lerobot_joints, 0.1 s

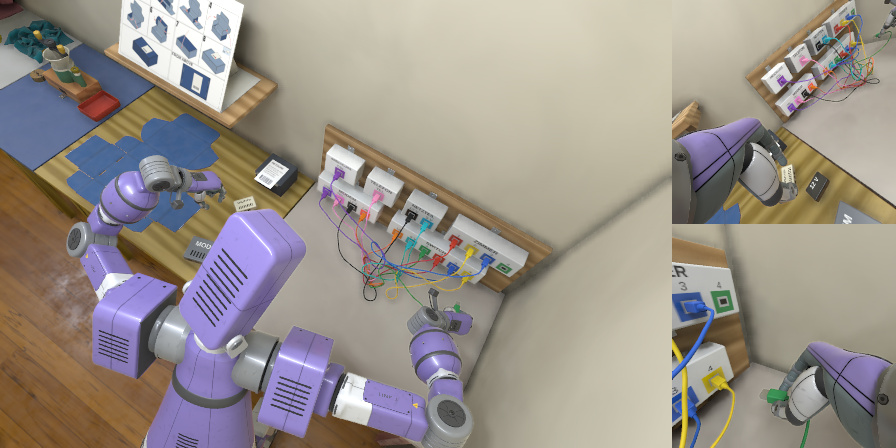R joints 65 99 -62 114 24 -63 154, 444 -579 104, 60 -11 -79, -6 -99 9, 5, tips 16 32 124, 16 60 125, 7 45 64, -10 43 56. L joints 84 59 -22 122 82 -94 15, 459 220 264, 0 -1 -100, -82 57 0, 15, tips 15 -25 124, 15 -68 125, 6 -43 75, -10 -40 67. Torso joints 386. Base. Camera -66 -218 1251, 51 7 -86, 30 -95 10
{"right_j1.pos": 64.6, "right_j2.pos": 99.1, "right_j3.pos": -62.3, "right_j4.pos": 114.0, "right_j5.pos": 23.7, "right_j6.pos": -63.0, "right_j7.pos": 153.9, "right_grip.pos": 5, "right_thumb_x.pos": 16.3, "right_thumb_y.pos": 32.4, "right_thumb_z.pos": 124.0, "right_index_x.pos": 16.0, "right_index_y.pos": 59.7, "right_index_z.pos": 124.6, "right_middle_x.pos": 6.7, "right_middle_y.pos": 45.1, "right_middle_z.pos": 63.7, "right_ring_x.pos": -10.1, "right_ring_y.pos": 42.7, "right_ring_z.pos": 56.3, "left_j1.pos": 84.2, "left_j2.pos": 58.5, "left_j3.pos": -21.7, "left_j4.pos": 122.2, "left_j5.pos": 82.4, "left_j6.pos": -94.5, "left_j7.pos": 14.7, "left_grip.pos": 16, "left_thumb_x.pos": 15.0, "left_thumb_y.pos": -25.3, "left_thumb_z.pos": 124.4, "left_index_x.pos": 15.1, "left_index_y.pos": -68.0, "left_index_z.pos": 125.3, "left_middle_x.pos": 6.2, "left_middle_y.pos": -43.3, "left_middle_z.pos": 74.5, "left_ring_x.pos": -10.0, "left_ring_y.pos": -40.1, "left_ring_z.pos": 66.5, "t1.pos": 386.5, "forward.pos": 0.0, "left.pos": 0.0, "turn_left.pos": 0.0}

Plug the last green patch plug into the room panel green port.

{"right_j1.pos": 66.0, "right_j2.pos": 98.3, "right_j3.pos": -58.5, "right_j4.pos": 114.1, "right_j5.pos": 24.5, "right_j6.pos": -70.5, "right_j7.pos": 149.6, "right_grip.pos": 0, "right_thumb_x.pos": 18.3, "right_thumb_y.pos": 39.4, "right_thumb_z.pos": 123.0, "right_index_x.pos": 16.7, "right_index_y.pos": 54.0, "right_index_z.pos": 122.8, "right_middle_x.pos": 6.7, "right_middle_y.pos": 44.1, "right_middle_z.pos": 64.7, "right_ring_x.pos": -10.0, "right_ring_y.pos": 42.7, "right_ring_z.pos": 57.3, "left_j1.pos": 84.2, "left_j2.pos": 58.5, "left_j3.pos": -21.7, "left_j4.pos": 122.2, "left_j5.pos": 82.4, "left_j6.pos": -94.5, "left_j7.pos": 14.7, "left_grip.pos": 16, "left_thumb_x.pos": 15.2, "left_thumb_y.pos": -24.6, "left_thumb_z.pos": 124.7, "left_index_x.pos": 15.6, "left_index_y.pos": -68.3, "left_index_z.pos": 125.8, "left_middle_x.pos": 6.1, "left_middle_y.pos": -43.1, "left_middle_z.pos": 74.5, "left_ring_x.pos": -10.0, "left_ring_y.pos": -40.0, "left_ring_z.pos": 66.6, "t1.pos": 386.4, "forward.pos": -0.2, "left.pos": 0.3, "turn_left.pos": 0.0}
